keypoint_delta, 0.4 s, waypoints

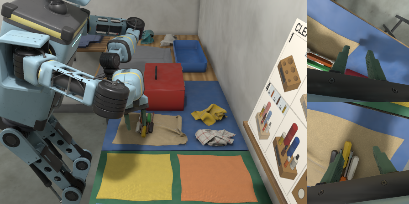R -73 705 1074, 8 99 -10, -90 3 -44, 60. L -168 700 1280, 12 99 3, -28 1 96, 35. Base. Camera 769, 0 48 87, 100 0 0

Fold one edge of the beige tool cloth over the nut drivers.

R463506482502496509546495476 L494511495538494498520494495 B500500500
